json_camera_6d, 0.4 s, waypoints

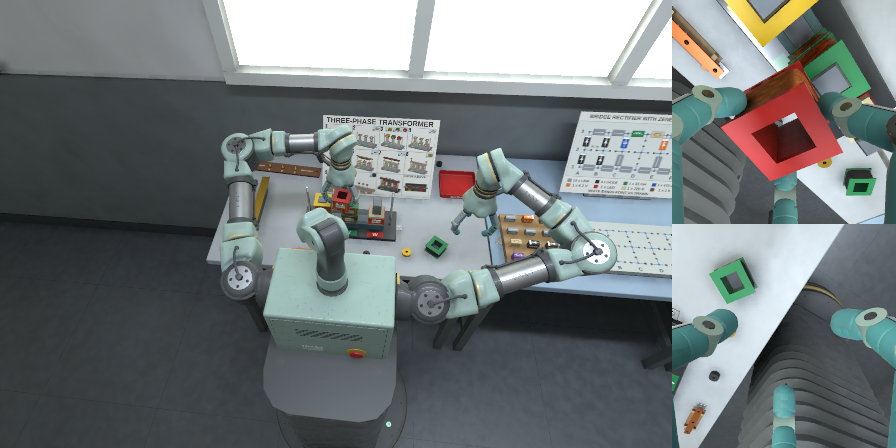R 390 3 1127, 3 59 81, -10 81 -58, 72, tips 0 -44 147, 38 22 146, -38 22 147. L 20 -88 1267, 3 60 80, 26 -78 57, 59, tips 0 34 146, 33 -18 147, -35 -19 146. Base. Camera 1175, -3 -59 -81
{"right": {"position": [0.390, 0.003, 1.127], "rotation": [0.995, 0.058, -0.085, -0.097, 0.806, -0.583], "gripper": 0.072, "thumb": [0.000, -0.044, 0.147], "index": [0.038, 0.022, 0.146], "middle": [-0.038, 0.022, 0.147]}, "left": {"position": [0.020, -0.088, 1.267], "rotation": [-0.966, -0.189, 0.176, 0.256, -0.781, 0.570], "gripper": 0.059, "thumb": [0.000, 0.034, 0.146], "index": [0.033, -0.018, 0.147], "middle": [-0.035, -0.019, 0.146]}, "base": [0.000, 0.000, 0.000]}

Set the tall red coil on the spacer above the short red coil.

{"right": {"position": [0.390, 0.003, 1.127], "rotation": [0.995, 0.056, -0.088, -0.097, 0.803, -0.588], "gripper": 0.072, "thumb": [0.000, -0.044, 0.147], "index": [0.038, 0.022, 0.146], "middle": [-0.039, 0.022, 0.147]}, "left": {"position": [0.130, -0.110, 1.277], "rotation": [-0.992, -0.081, 0.097, 0.122, -0.804, 0.582], "gripper": 0.044, "thumb": [0.000, 0.025, 0.143], "index": [0.016, -0.010, 0.142], "middle": [-0.017, -0.011, 0.141]}, "base": [0.000, 0.000, 0.001]}
